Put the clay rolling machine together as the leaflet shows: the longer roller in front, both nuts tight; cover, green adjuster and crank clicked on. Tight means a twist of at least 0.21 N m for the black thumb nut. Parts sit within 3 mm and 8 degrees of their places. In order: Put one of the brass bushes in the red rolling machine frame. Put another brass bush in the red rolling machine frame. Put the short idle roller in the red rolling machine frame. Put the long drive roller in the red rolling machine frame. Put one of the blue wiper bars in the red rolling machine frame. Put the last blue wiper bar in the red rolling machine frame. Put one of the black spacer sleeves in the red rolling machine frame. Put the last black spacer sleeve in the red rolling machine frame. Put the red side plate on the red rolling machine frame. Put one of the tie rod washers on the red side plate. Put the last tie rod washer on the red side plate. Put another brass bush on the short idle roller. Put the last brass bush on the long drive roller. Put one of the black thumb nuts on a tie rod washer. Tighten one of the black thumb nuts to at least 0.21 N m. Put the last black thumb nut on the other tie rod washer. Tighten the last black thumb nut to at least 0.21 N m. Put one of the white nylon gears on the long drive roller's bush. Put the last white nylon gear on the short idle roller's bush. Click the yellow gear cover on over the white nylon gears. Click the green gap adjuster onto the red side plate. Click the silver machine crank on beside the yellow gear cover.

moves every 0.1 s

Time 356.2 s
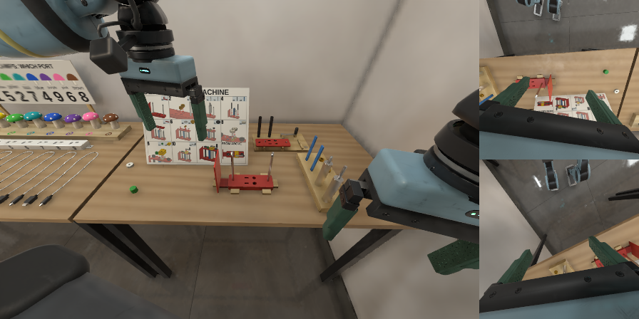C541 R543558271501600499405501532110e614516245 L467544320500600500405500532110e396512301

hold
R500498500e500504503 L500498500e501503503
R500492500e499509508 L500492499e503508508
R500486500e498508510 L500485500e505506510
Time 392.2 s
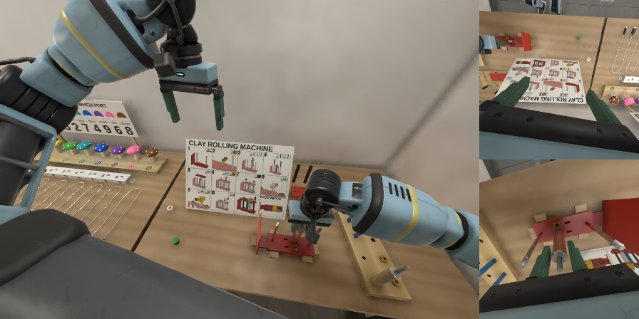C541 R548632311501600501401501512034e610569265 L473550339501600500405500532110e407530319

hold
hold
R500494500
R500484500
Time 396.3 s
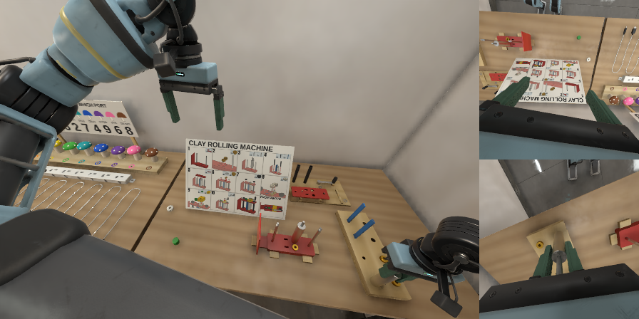C541 R599633280500600500404500527024e638562215 L473550339501600500405500532110e407530319

hold
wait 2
R500498500
R500490500
R499481500
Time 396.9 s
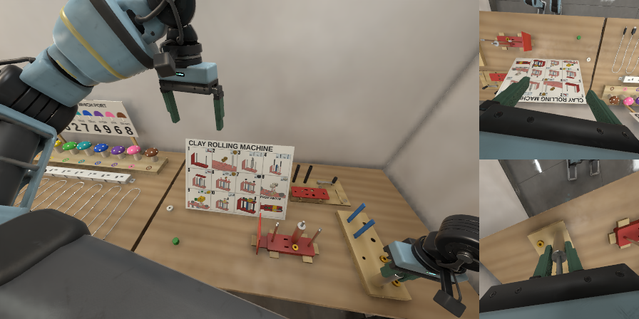C541 R599630280500600500404500528024e638562215 L473550339501600500405500532110e407530319

R496474501e501489502
R490471504500499500500
R476469510500498500500
R463470515500497500500
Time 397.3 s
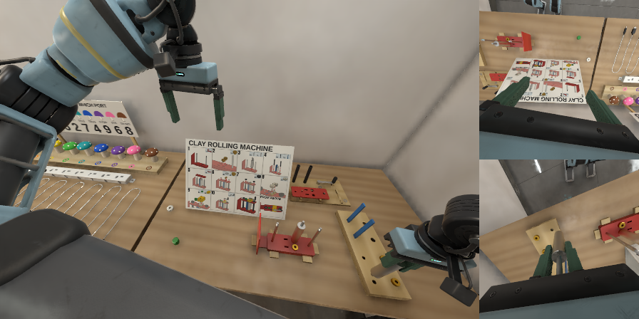C541 R592617283500600500403500526024e638558219 L473550339500600500405500532110e407530319

R456472519500496500500
R452474521499496500500
R451477521500496500500e479492552
R449479521500495500500
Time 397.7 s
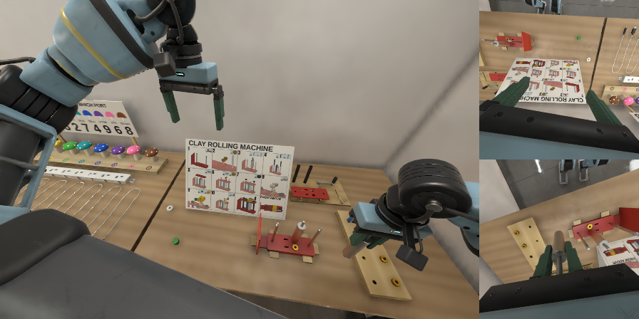C541 R571606292500600500402500519024e631556240 L473550339500600500405500532110e407530319

R448482521500495500500
R449486521500496500500
R457493518500497500500
R466502515500497500500
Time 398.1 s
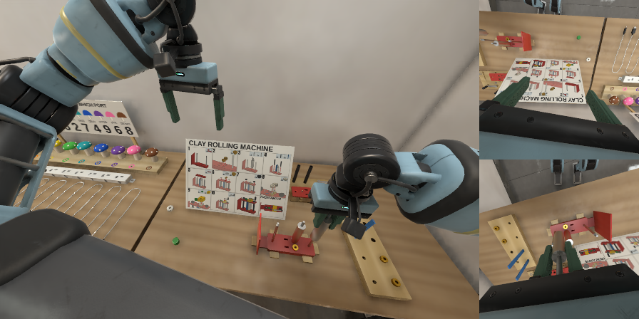C541 R551602301501600499401501513024e618554261 L473550339501600500405500532110e407530319

R480514509
R492525503
R499534501
R501538500
